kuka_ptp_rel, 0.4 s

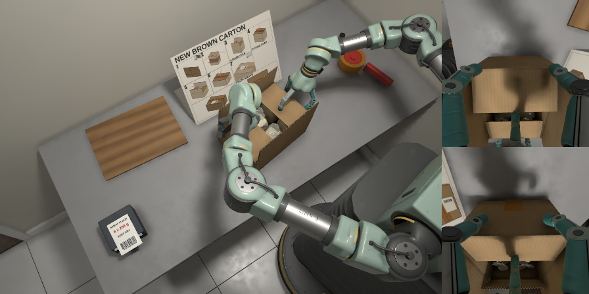R joints 90 27 -107 82 -97 71 62, 567 -98 125, 1 27 -96, -85 51 13, 105, tips 0 -60 147, 52 30 147, -54 30 146. L joints 93 27 -100 79 -116 98 49, 582 158 180, 0 -1 -100, 88 47 0, 125, tips 0 70 147, 60 -34 147, -63 -36 147. Torso joints 420. Base. Camera 248 559 1252, 29 -27 -92, -68 -73 0

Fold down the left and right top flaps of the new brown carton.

R: PTP_REL {A1 -4.30, A2 5.81, A3 4.97, A4 3.08, A5 4.79, A6 -4.87, A7 -4.02}
R: GRIP(102.3)
R: SET_middle({middle_x 2.1, middle_y -0.7, middle_z 0.6})
L: PTP_REL {A1 4.87, A2 -2.94, A3 -0.14, A4 -2.93, A5 0.51, A6 0.77, A7 -8.88}
L: GRIP(142.1)
L: SET_thumb({thumb_x 0.0, thumb_y 7.3, thumb_z 0.1})
L: SET_index({index_x 7.8, index_y -4.1, index_z 0.1})
L: SET_middle({middle_x -4.1, middle_y -2.2, middle_z -0.2})
